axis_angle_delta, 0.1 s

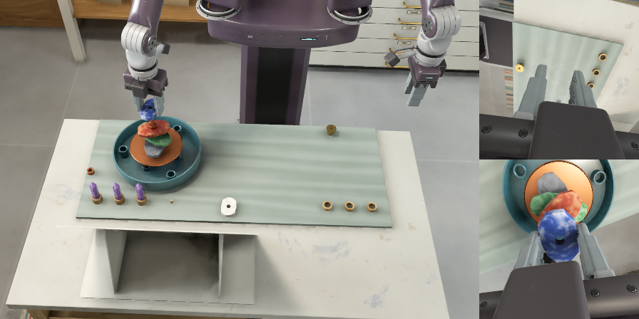R 398 -347 962, 0 0 -100, -25 -97 0, 44. L 394 308 1032, -1 0 -100, 100 1 -1, 31. Base. Camera 1348 -105 1972, -62 -1 -79, -3 100 2

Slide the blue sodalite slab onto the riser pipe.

right position: 0.1 0.1 -0.4; gripper: 3.4
left position: 0.0 0.0 0.0; rotation: -0.99 -0.12 -0.11 0.1
base: 0.0 0.0 0.0
